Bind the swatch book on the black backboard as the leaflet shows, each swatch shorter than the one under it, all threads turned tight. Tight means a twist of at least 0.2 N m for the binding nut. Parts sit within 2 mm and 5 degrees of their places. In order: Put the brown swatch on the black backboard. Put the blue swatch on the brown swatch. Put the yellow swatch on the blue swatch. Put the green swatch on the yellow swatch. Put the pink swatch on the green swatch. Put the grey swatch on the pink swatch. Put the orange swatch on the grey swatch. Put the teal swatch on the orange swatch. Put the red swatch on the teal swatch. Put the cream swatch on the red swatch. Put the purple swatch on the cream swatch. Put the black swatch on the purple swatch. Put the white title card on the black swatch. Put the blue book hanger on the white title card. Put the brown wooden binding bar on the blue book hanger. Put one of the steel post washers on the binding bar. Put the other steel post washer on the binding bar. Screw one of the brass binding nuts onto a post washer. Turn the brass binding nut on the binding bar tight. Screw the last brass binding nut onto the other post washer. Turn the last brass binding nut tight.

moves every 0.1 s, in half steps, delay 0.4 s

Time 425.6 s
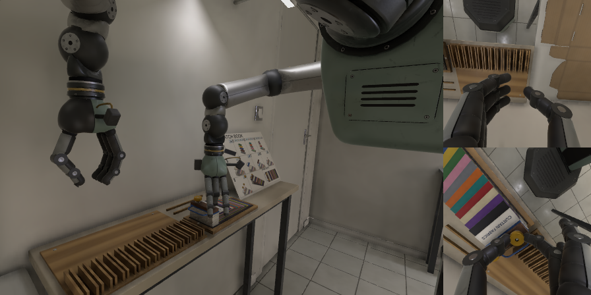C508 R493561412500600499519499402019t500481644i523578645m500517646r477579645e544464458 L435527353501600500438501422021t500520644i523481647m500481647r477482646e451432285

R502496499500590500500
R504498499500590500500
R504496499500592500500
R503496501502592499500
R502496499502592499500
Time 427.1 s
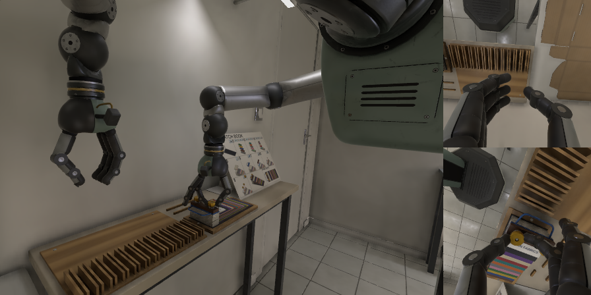C508 R493561412500600501401500517019t500481644i523578645m500517646r477579645e546474458 L435527353501600500438501422021t500520644i523481647m500481647r477482646e451432285

R504468499t500499499m500501499
Rt500494500i500512493m500507500r500512493
Rt500493501i500517490m500508501r500517490
Rt500494501i500518489r500517489
Ri500512491r500512491
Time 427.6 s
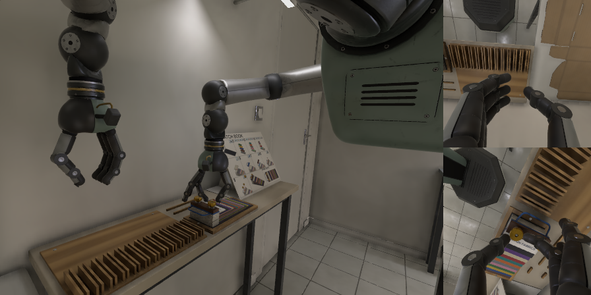C508 R493556412499600500401499512021t500479644i523578645m500518646r477579645e545465458 L435527353501600500438501422021t500520644i523481647m500481647r477482646e451432285

Rt500495501i500505496m500505501
Rt500484504i500495503m500516503r500505496
Rt500470504i500485509m500528503r500504497
Rt500459500i500479512m500540500r500504497
Rt500463497i500482510
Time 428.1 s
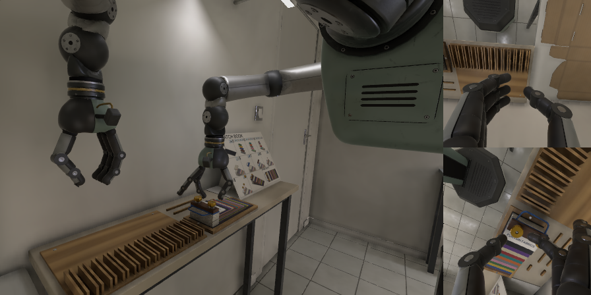C508 R493555412500600500401500512035t500473645i523596635m500526647r477596635e545464458 L435527353501600500438501422021t500520644i523481647m500481647r477482646e451432285

Ri500489505m500522496
hold
Rt500495498
Rt500499499i500499500m500501499
R503498501500476500500t500503499i500496500m500497500e495476496
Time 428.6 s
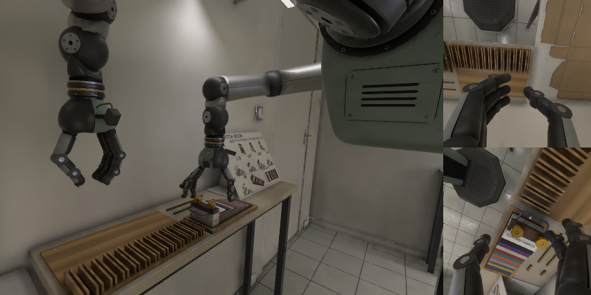C508 R493555412500600500401500512109t500437649i523579644m500564649r477603629e545464458 L435527353501600500438501422021t500520644i523481647m500481647r477482646e451432285

R502498503500438500500t500506499i500493500m500493500e489438491 Le498500504
R503496505500416500500t500509499i500490500m500490500e489440488
R501498504498412501500t500510500i500489500m500489500
R501498502498410501500t500509500i500489500m500489500e496476493
R499496503498410501500t500508500i500489500m500489500
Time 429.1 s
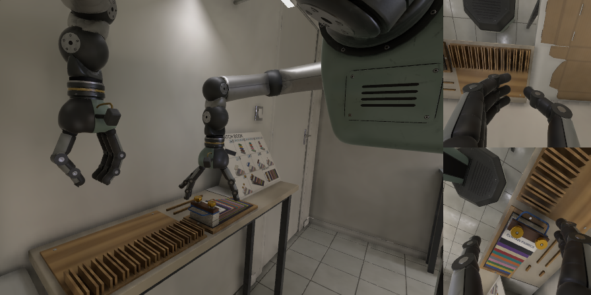C508 R493555412500600500400500505126t500426646i523572647m500572647r477603629e544462458 L435527353501600500438501422021t500520644i523481647m500481647r477482646e451432285

R498500501500410500500t500507500i500489500m500489500
R498500501500410500500t500506500i500489500m500489500
R496498498500412500500t500507500i500489500m500489500
R499498496500410500500t500508499i500488500m500489500
R501498494499410503500t500509499i500488500m500489500
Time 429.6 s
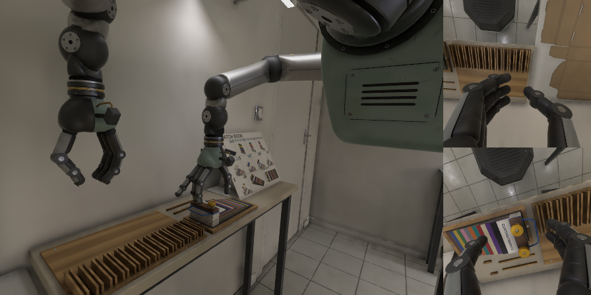C508 R492555413500600499429499430099t500439645i523556647m500556647r477603629e543450456 L435527353501600500438501422021t500520644i523481647m500481647r477482646e451432285

R501498494499410503500t500509500i500488500m500488500
R504498495500410500500t500510500i500488500m500488500
R506498494500412500500t500510500i500488500m500488500e490476482
R507498496500412500500t500510500i500495500m500494500e492472481
R507498496498410501500t500510500i500495500m500494500e492476481
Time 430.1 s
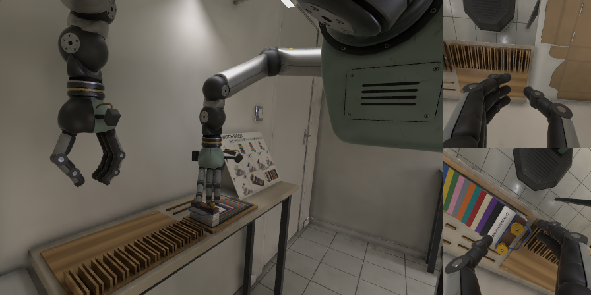C508 R491555412500600500506500400074t500449645i523540647m500540647r477603629e540445453 L435527353501600500438501422021t500520644i523481647m500481647r477482646e451432285

R508498497498410501500t500511500i500497500e495474482
R509498499500412500500t500512500
R509500499500412500500t500501500m500498500
R507498500498412501500t500507498i500493498m500493498r500498502
R510498501498408501500t500502500i500499500m500500499r500499500e499492496
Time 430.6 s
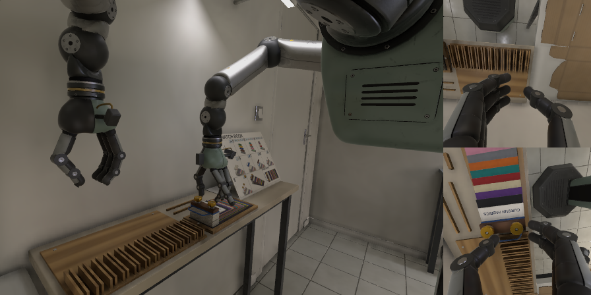C508 R492555411501600500580499439048t500461645i523527647m500527647r477603629e538438448 L435527353501600500438501422021t500520644i523481647m500481647r477482646e451432285

R510498501499410503500t500505500m500501500e501498502
R508500502501412502500t500501500i500501500m500502500e500498500
R507498503500410500500t500508498i500495499m500495499r500501499e501506504
R508498504500410500500t500501500i500501500m500501500r500504496
R506498506498410501500t500503500i500499500m500499500r500504496e503502505
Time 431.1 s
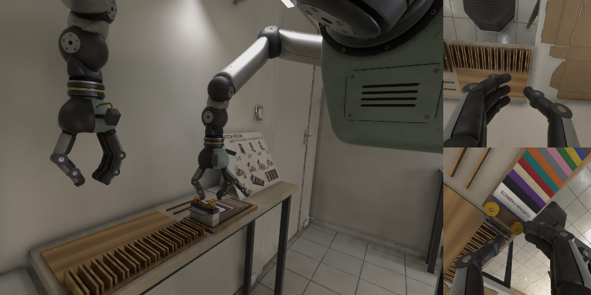C508 R493555410501600500598499520032t500471644i523521646m500521646r477602630e538432445 L435527353501600500438501422021t500520644i523481647m500481647r477482646e451432285

R505498504498410501500t500499501i500504501m500503501r500503498e502502503
R504500507500410500500e502500503
R504498507501412502500r500504496e501500502
R503498505500410500500i500501500r500503497e502504506
R502502506500410500500m500501500e499506503
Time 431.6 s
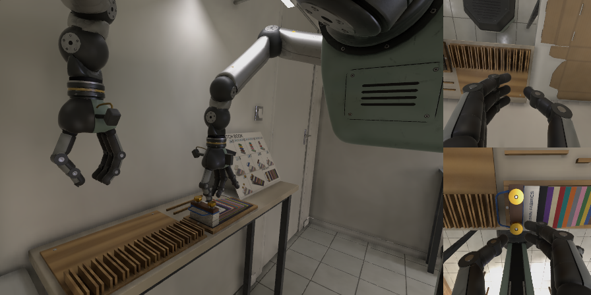C508 R495555411500600500550500587029t500475644i523521646m500522646r477598633e538432446 L435527353501600500438501422021t500520644i523481647m500481647r477482646e451432285

R502510506498412501500
R501514504498436501500
R501512502500470500500
R503514501
R504514499
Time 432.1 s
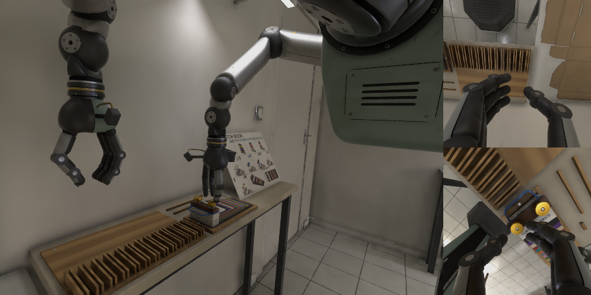C508 R495555413500600501467500594031t500474645i523524647m500523647r477602630e539432446 L435527353501600500438501422021t500520644i523481647m500481647r477482646e451432285

R504510499
hold
hold
R503498501
R500502500t500504500i500496500m500496500
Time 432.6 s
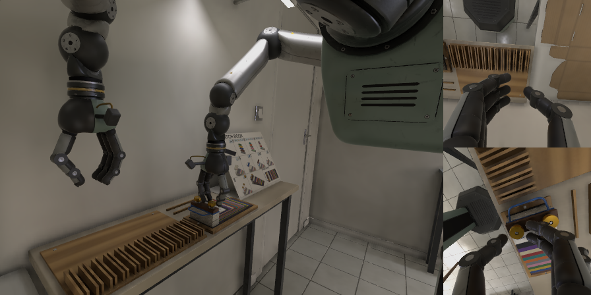C508 R495559413500600500441500581032t500474645i523524647m500524647r477602629e537434445 L435527353501600500438501422021t500520644i523481647m500481647r477482646e451432285

R499504498t500507500i500493500m500493500
Rt500510500i500490500m500490500
R503500501499498503500t500506500i500496500m500496500
Rt500505498i500497498m500496498r500498501
R503498501500500500500t500513494i500492496m500489495r500495504
Rt500521489i500486493m500482492r500494505
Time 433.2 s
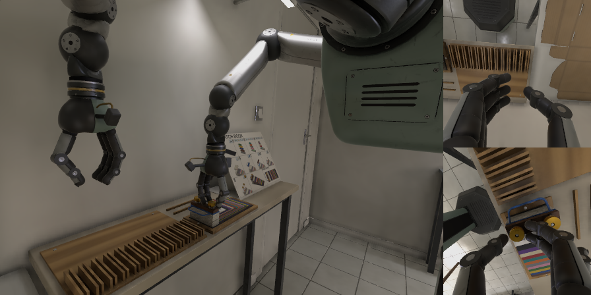C508 R494561413500600500441500581027t500477645i523521647m500521647r477602629e537435444 L435527353501600500438501422021t500520644i523481647m500481647r477482646e451432285

Ri500487495r500494505
Rt500521490i500489496m500479492r500494505
Rt500520491r500493505
R502496499500512500500t500514495i500494499m500484495r500493504
R503498498500532500500t500513495i500495499m500485495r500493504
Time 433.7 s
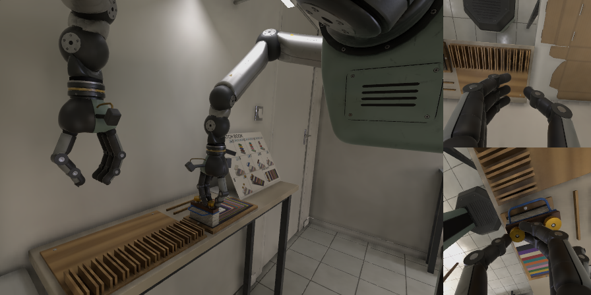C508 R494561413500600500441500580018t500483644i523511644m500518646r477598632e537435445 L435527353501600500438501422021t500520644i523481647m500481647r477482646e451432285

R503498498500544500500r500493504
R503498498500548500500t500514494i500495498r500493504
R502498496500548500500
R502498496500548500500r500494503
R502498496500548500500t500515494i500494498m500484494r500495503
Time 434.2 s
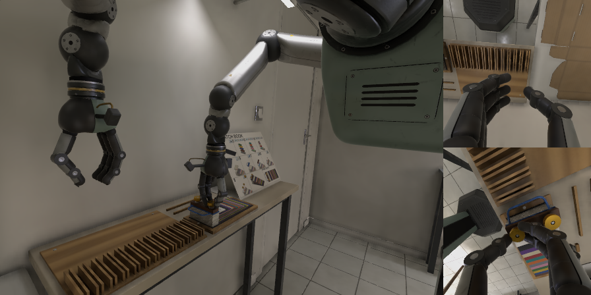C508 R494561413500600500450500587017t500483644i523510644m500518646r477588639e537436445 L435527353501600500438501422021t500520644i523481647m500481647r477482646e451432285

R502498496500550500500t500516493i500493497m500483493
R502498496500550500500t500514495i500495498m500485495
R502498496500548500500t500515494i500494497m500484494
R502498496500548500500t500514495i500495498
R502498496500550500500
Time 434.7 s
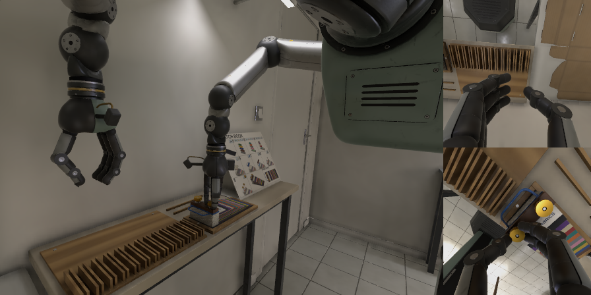C508 R495561412500600501494499600017t500483644i523510644m500518646r477580644e538440448 L435527353501600500438501422021t500520644i523481647m500481647r477482646e451432285

R502498496500548500500
R501498494500548500500
R501498494500548500500
R501498497500550500500
R501498497500550500500i500494497
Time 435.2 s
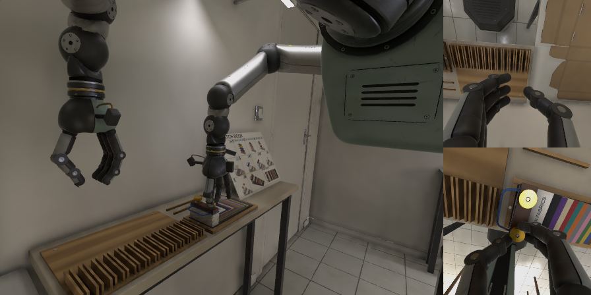C508 R494561411500600501540499592017t500483644i523510644m500518647r477578645e539444450 L435527353501600500438501422021t500520644i523481647m500481647r477482646e451432285

R501498497501548502500
R501498497501548502500
R501498497500548500500
R499498498500550500500
R499496498500550500500t500515493i500492497m500483493
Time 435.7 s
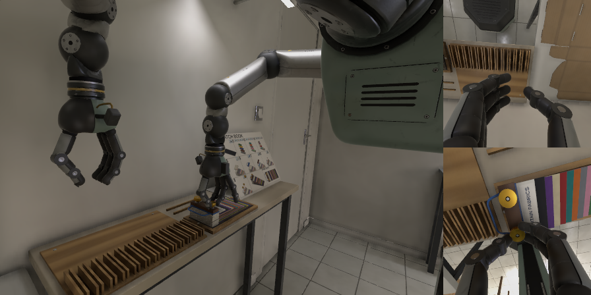C508 R494561410501600500577499564017t500484644i523511644m500518647r477578645e539448452 L435527353501600500438501422021t500520644i523481647m500481647r477482646e451432285

R499496498500548500500t500517492i500490496m500481492
R499498498500548500500t500513494i500494497m500485494r500499500
R499498498500550500500t500514494i500493497m500484494
R499498498500550500500t500516493i500491496m500482493
R500496500500548500500t500518491i500489495m500480492
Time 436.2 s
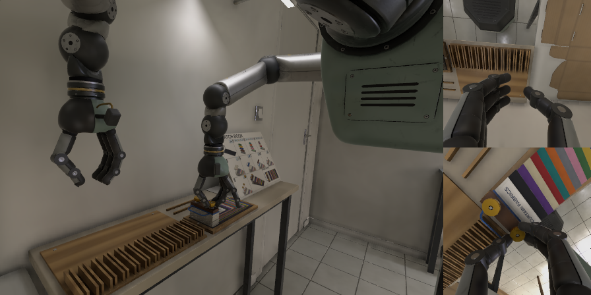C508 R493561410501600501598499522016t500484644i523511644m500518647r477578645e540453453 L435527353501600500438501422021t500520644i523481647m500481647r477482646e451432285

R498496501500550500500t500519491i500488495
R498498501500550500500r500501500
R498498501501550502500
R498496501501548502500
R498496501500550500500
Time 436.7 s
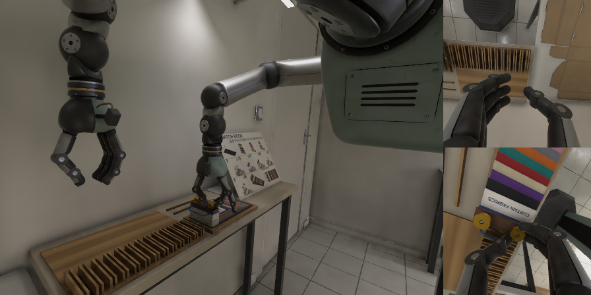C508 R492561410501600500597499476016t500484644i523511644m500517646r477577645e540457454 L435527353501600500438501422021t500520644i523481647m500481647r477482646e451432285

R498498501500552500500
R499496503500550500500
R501496502500548500500
R501498502500548500500
R499496503500550500500t500517493i500490496m500482493
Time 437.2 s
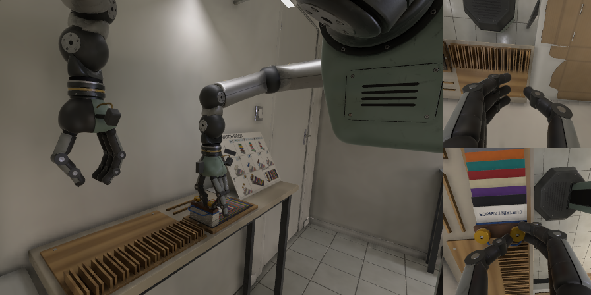C508 R491561411501600500575499434015t500484644i523511644m500517646r477578645e541461455 L435527353501600500438501422021t500520644i523481647m500481647r477482646e451432285

R499496503500548500500t500519491i500488495m500480492
R501498502500548500500
R501498502502550499500
R502496503502550499500m500481492
R502496503500550500500
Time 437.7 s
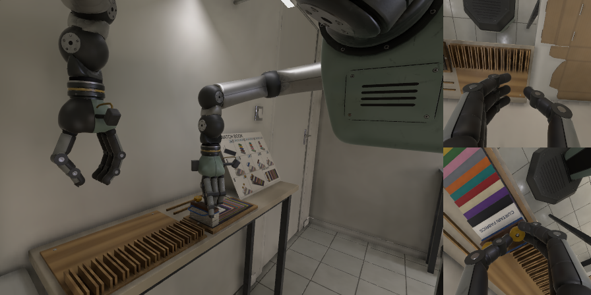C508 R491561411501600499536499407015t500484644i523511644m500517646r477578645e542465456 L435527353501600500438501422021t500520644i523481647m500481647r477482646e451432285

R502498503500550500500
R502496503500550500500
R502496503500550500500
R502498503500548500500
R502496503500550500500
